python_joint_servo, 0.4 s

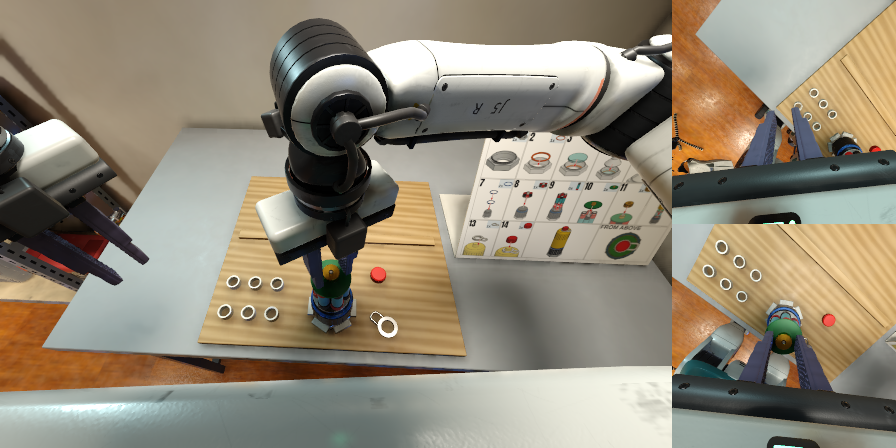R joints 91 14 -81 118 -85 98 -101, 300 -1 982, 0 0 -100, 43 -90 0, 34. L joints 141 67 -123 136 -68 88 114, 300 265 1025, 0 1 -100, 78 -63 0, 25. Torso joints 366. Base. Head -2 55. Camera 142 -3 1324, 57 -2 -82, -4 -100 0
right.servo_j([1.584, 0.236, -1.410, 2.055, -1.484, 1.706, -1.762])
right.gripper.move(0.034)
left.servo_j([2.458, 1.176, -2.155, 2.370, -1.179, 1.533, 1.983])
left.gripper.move(0.025)
torso.move(0.366)
base.move(0.000, 0.000, 0.000)
head.move(-0.035, 0.959)

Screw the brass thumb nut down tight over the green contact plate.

right.servo_j([1.559, 0.232, -1.389, 2.050, -1.494, 1.732, -2.522])
head.move(-0.033, 0.958)
